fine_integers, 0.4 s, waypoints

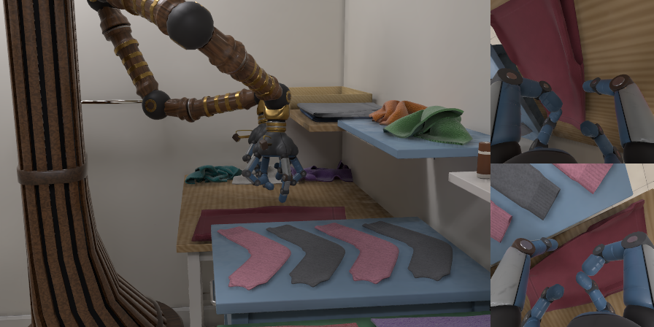R 525 -439 867, -8 -14 -99, -16 98 -12, 56, tips 0 -52 183, 34 0 132, 0 23 155, -34 0 133. L 582 -213 863, -5 -35 -93, -36 88 -31, 67, tips 0 41 177, 34 0 132, 0 -45 179, -34 0 132. Camera 45 -1943 1282, 25 95 -20, 97 -26 -1
52466,-43908,86682,2435,-30334,1967,5595,0,-5209,18284,3400,15,13219,1,2347,15467,-3401,-22,13271,58247,-21332,86277,5293,-29309,5222,6666,0,4132,17672,3428,-39,13200,-20,-4494,17915,-3376,19,13222

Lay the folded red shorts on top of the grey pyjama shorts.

52335,-43590,85616,7494,-28971,2212,5084,0,-4199,17700,3441,18,13221,1,2750,16253,-3441,-23,13277,58320,-21470,85017,9702,-27511,4867,6659,0,4174,17717,3403,-41,13243,-19,-4451,17888,-3348,38,13299
